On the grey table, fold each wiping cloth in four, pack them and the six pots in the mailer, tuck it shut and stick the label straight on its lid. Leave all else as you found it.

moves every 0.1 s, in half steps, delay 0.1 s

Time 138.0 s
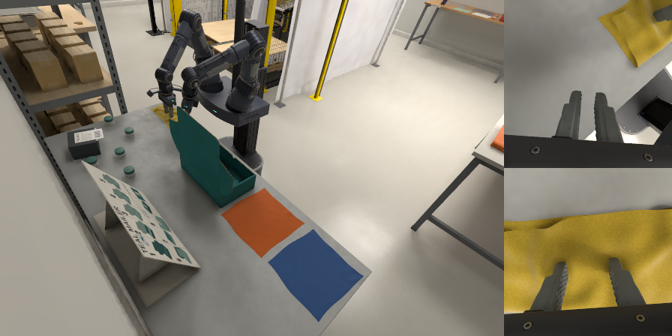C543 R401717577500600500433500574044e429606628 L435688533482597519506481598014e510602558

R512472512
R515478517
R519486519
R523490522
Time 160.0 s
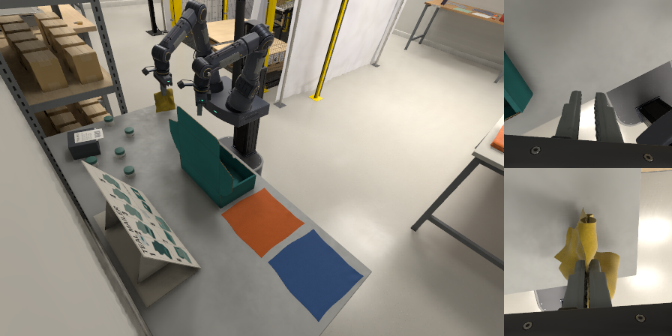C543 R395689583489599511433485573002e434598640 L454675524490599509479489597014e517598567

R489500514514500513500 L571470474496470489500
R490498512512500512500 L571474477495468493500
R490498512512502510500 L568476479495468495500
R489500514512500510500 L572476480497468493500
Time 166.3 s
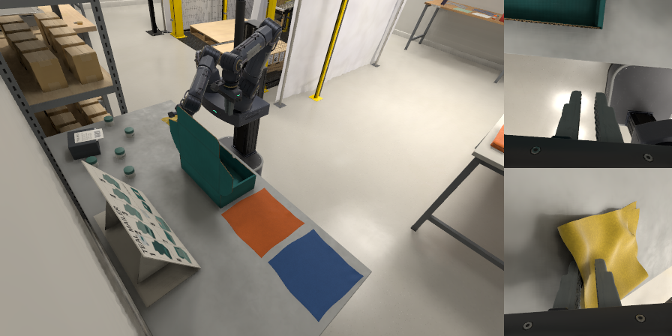C543 R420714556460580544446440559014e456639603 L488665513500600500433500574014e527594581

R518484479
R520480477
R517476485
R511474494496500497500
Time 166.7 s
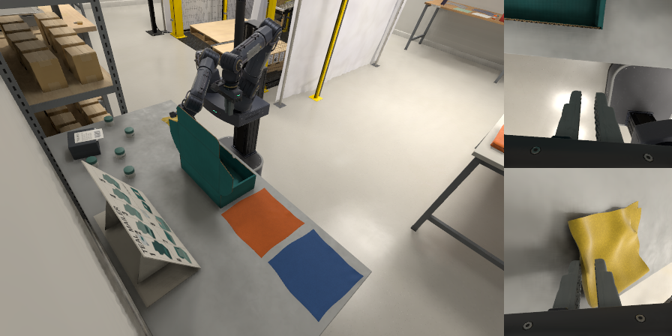C543 R423711552460580544446440559014e456642601 L488665513500600500433500574014e527594581

R508468499493500493500
R505462509486500487500
R505456519479500482500
R508452528475500478500
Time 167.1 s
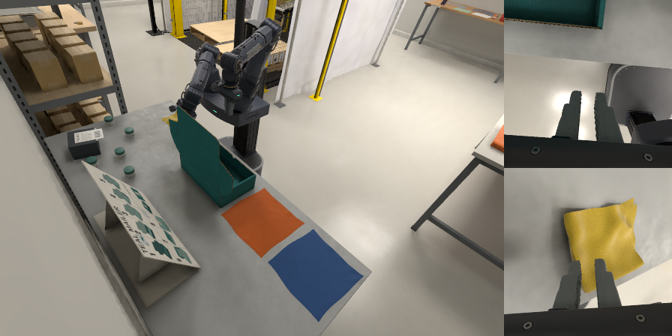C543 R424704552465585539443448563014e455636604 L487665513500600500433500574014e527594581

R508450534473500477500
R504456537475500478500e488414569
R501462541475500478500e482424570
R496466546475500478500
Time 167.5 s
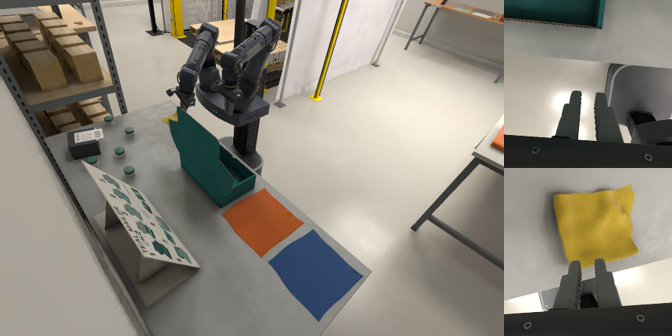C543 R426695559480596522436471571014e453616617 L488665513500600500433500574014e527594581

R491470551475500478500
R488472557477500478500
R486476558479500480500
R492484537486500487500
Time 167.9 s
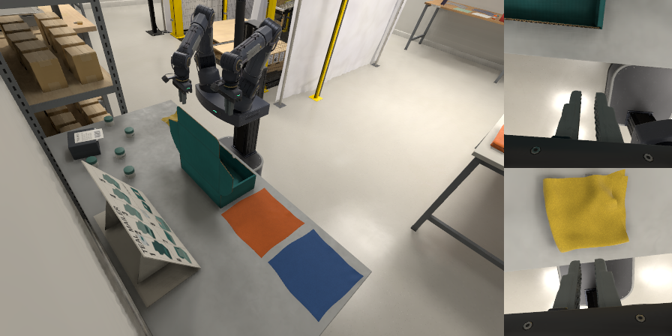C543 R424689570496600504433494574014e445601635 L487665513500600500433500574014e527594581

R497492516
hold
hold
R494496501500486500526 L484502510500514500526
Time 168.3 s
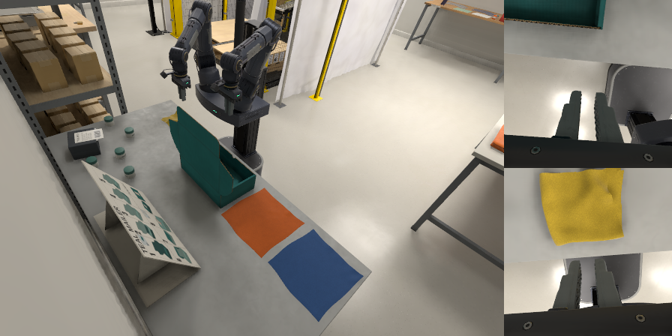C543 R423688573500600500433500574014e442597642 L488665513500600500433500574014e527594580

R488494498500474500500 L469506515500528500500
R484492497500468500500 L461508516500534500500
R486492498500468500500 L461508516500534500500
R486492498500468500500 L461508516500534500500
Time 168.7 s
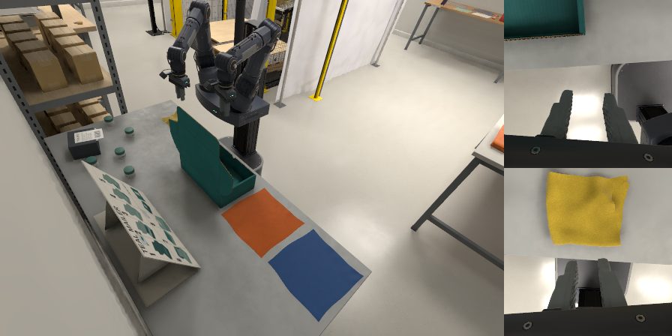C543 R421687572500600500420500560029e439597642 L481667515500600500448500585039e526595579

R487492496500468500500 L463508516500534500500
R487492496500468500500 L461508516500534500500
R488492498500470500500 L461508516500532500500
R486492498500470500500 L461508516500534500500
